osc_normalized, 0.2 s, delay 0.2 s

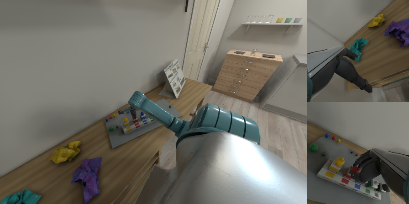R 457 -423 887, 0 1 -100, 76 -66 0, 18, tips 15 30 124, 24 63 125, 6 63 125. L 374 179 914, -6 0 -100, -100 0 6, 96, tips 15 12 123, 21 -106 124, 4 -106 125. Base. Head -60 38. Camera 114 -75 1369, 39 -68 -61, -87 -50 0

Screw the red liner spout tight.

[0.002, -0.001, 0.004, -0.012, -0.008, -0.258, 0.93, 0.000, 0.000, 0.000, 0.000, 0.000, 0.000, 0.000, 0.000, 0.000, 0.000, 0.000, 0.000, 0.000, 0.000, 0.000, -1.00, 0.000, 0.000, 0.000, 0.000, 0.000, 0.000, 0.000, 0.000, 0.000, 0.000, 0.000, 0.000, 0.000, 0.000]
